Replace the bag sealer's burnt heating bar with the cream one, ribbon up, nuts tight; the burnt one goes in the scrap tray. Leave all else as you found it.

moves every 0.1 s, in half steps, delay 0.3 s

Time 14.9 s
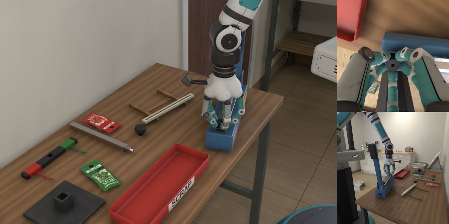C533 R534662484500600500590500544026t500479647i519494647m512517647r487518647l481494647e589514492

R503496501501422502500
R503496501501400502500l506503497
R503498501500396500500t500505497i491502496r505496497l507504496
R503498501500396500500t500507496i489502494m496492495r506494495l509504495
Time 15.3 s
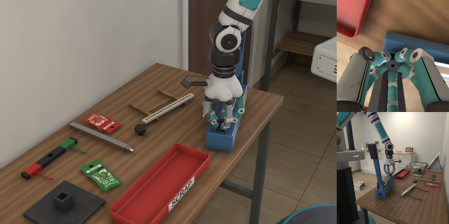C533 R534662484500600500579500561023t500481646i518495646m511516646r488515645l482494646e588514492

R503496501500396500500m496491495l509505495
R503496501500396500500
R503496501500396500500r505494496
R503496501500396500500
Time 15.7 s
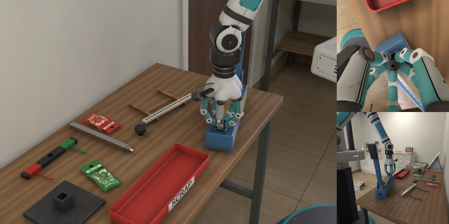C533 R534662484500600500513500599022t500481646i518495646m511516645r489515645l483494645e589514491

R503496501500396500500
R503496501500396500500
R503496501500396500500
R502496499500396500500
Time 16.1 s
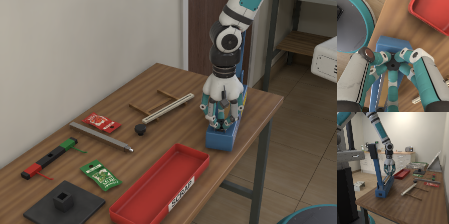C533 R534662484500600500439500580022t500481646i518495646m511516645r489515645l483494645e589514491

R502496499500396500500
R503496501500396500500
R503496501500396500500
R503496501501396502500
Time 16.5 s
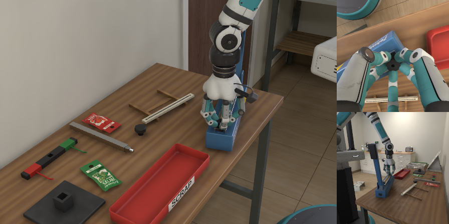C533 R534662484500600500401500514022t500481646i517495646m511516645r489515645l483494645e589514492

R503496501501396502500
R502496499500396500500
R502496499500396500500
R503496501500396500500
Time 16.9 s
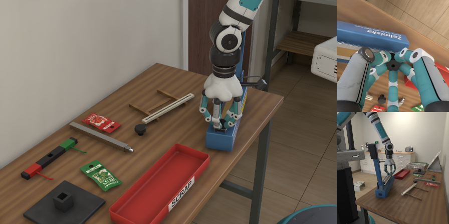C533 R534662484500600500420500440022t500481646i518495646m511516645r489515645l483495645e589514492

R504496500500396500500
R504496500500396500500
R503496501500396500500
R503496501500396500500
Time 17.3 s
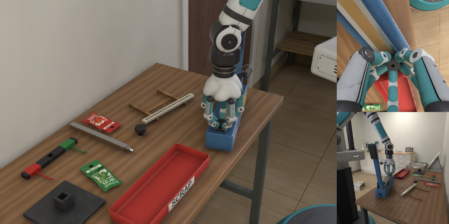C533 R534662484500600500486500401022t500481646i517495646m511516645r489515645l483495645e589514492

R504496500501396502500
R504496500501396502500t500503499i494502497m498495498r503496498l505502498
R503496501500396500500t500501500i499500500m500499500r500499500l501500500
R503498501500408500500t500499500i501500500m500501500r500501500l499500500
